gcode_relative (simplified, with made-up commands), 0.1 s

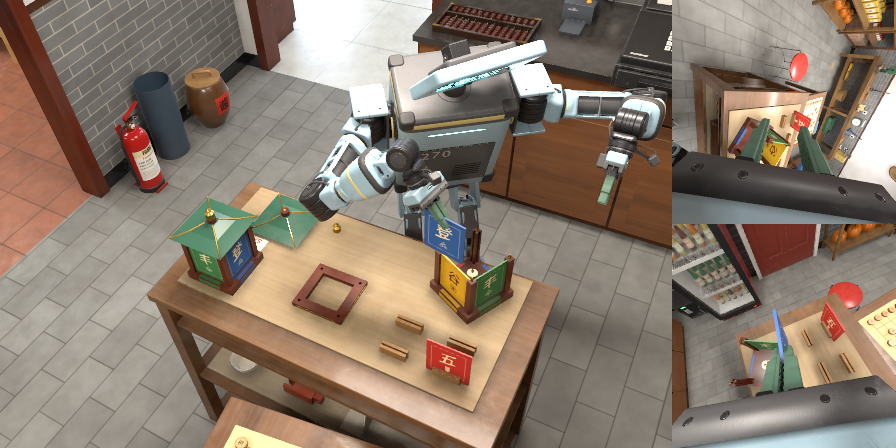R 523 -112 378, 47 44 -77, 69 -73 1, 3. L 482 316 346, 57 -41 -71, 58 -41 71, 40. Base. Camera 1670 -390 1609, -70 0 -72, 9 99 -9

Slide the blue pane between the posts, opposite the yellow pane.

T1 G91 G1 X-9.7 Y18.7 Z7.2 A0.0 B0.0 C-1.5 S0.0
